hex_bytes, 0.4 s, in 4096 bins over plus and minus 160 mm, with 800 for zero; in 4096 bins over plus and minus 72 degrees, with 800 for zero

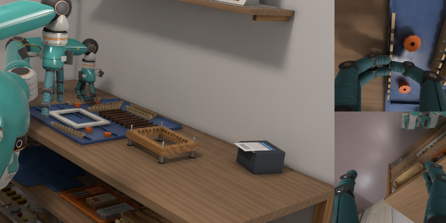R -244 368 1310, 0 100 0, -3 0 100, 126, tips 0 -75 146, 12 74 147, -12 74 147. L -283 622 2310, -1 100 0, 67 0 -74, 0, tips 0 8 129, 12 -7 130, -12 -7 130. Base. Camera 637, 3 26 96, 99 -11 0

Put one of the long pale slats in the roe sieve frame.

80080080080080080000080080080080080080080080080080380473F800800800FFF800800800800800800800800800800800800
